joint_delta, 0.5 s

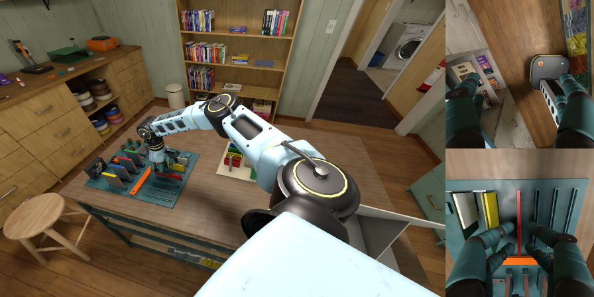R joints 86 37 -114 58 -78 66 90, 579 -309 77, 0 0 -100, -35 94 0, 16, tips 19 -16 131, 19 17 131, -19 16 131, -19 -16 131. L joints 99 104 -96 139 -89 93 -55, 300 358 231, 0 0 -100, 0 -100 0, 112, tips 19 66 131, 19 -66 131, -19 -66 131, -19 66 131. Torso joints 754. Base. Head -55 44. Camera 100 -67 658, 41 -59 -70, -82 -57 0

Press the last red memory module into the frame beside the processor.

R500502500500500500498499t500500500i500500500m500500500r500500500 B500500500
